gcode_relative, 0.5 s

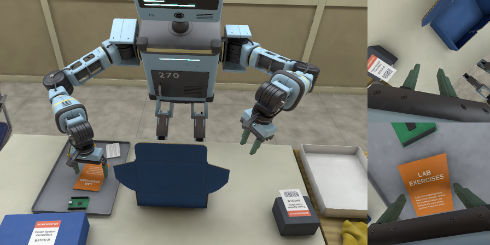R 521 -329 34, 1 0 -100, -9 -100 0, 110. L 558 261 247, -1 -17 -99, -82 -56 10, 40. Base. Camera 1314 71 934, -78 -3 -62, -5 100 1

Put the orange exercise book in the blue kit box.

T1 G91 G1 X-0.6 Y0.1 Z-18.3
